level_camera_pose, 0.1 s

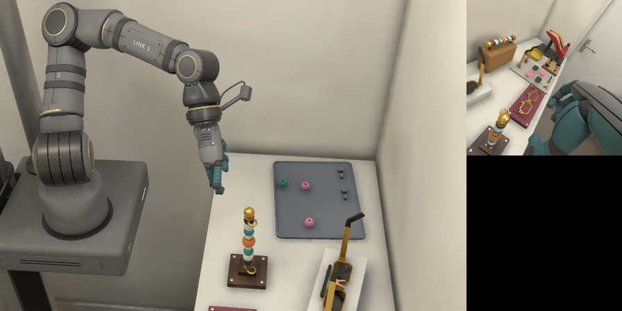R -17 753 814, 25 97 -3, -11 0 -99, 29, tips 13 11 91, 13 68 92, 6 36 62. Base. Camera 1824, 0 65 76, 100 0 0
R496688453525597497489500401029t500500500i500500500m500500500 B500500500

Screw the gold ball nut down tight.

done
